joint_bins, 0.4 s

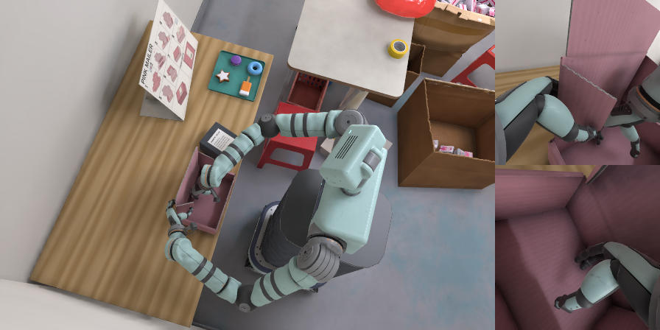R joints 71 10 -64 68 78 -93 76, 484 72 829, -35 -13 -93, 87 33 -37, 63, tips 13 3 104, 19 79 105, 2 77 106. L joints 32 36 -9 90 105 -75 40, 532 162 940, -21 -78 -59, -96 26 0, 41, tips 12 -11 104, 18 -64 105, 3 -63 104. Torso joints 254. Base. Camera 303 481 2380, 4 -36 -93, -94 -32 8

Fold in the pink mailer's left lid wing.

128 128 128 128 128 128 128 224 128 128 128 126 126 129 129 127 128 132 127 128 122 129 127 126 31 128 122 127 127 136 126 128 134 127 128 128 128 128
